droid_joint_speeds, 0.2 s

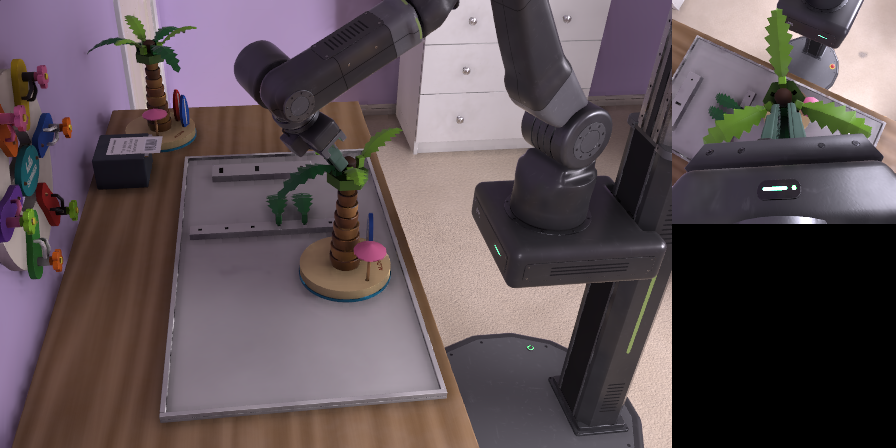R joints -22 40 73 -5 102 -9, 489 77 255, -49 -29 -82, -51 86 0, 11. Torso joints 436. Base. Camera 625 1091 838, -11 -81 -57, -99 12 2

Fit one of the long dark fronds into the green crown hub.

[0.00, 0.01, -0.01, 0.00, 0.01, 0.00, 0.81, 0.000, 0.000, 0.000, 0.00]
